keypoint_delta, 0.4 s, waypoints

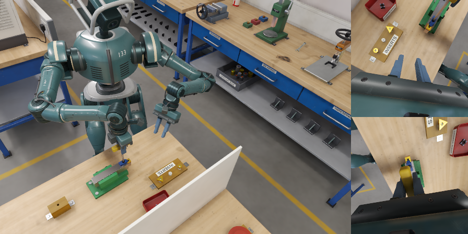R -163 873 650, 0 100 0, 60 0 -80, 17. L -12 890 760, -29 85 -44, -84 -1 54, 30. Base. Camera 1042, 5 72 70, 100 -7 0

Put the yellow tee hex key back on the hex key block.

R499488500509500487490500514 L500500500 B500500500
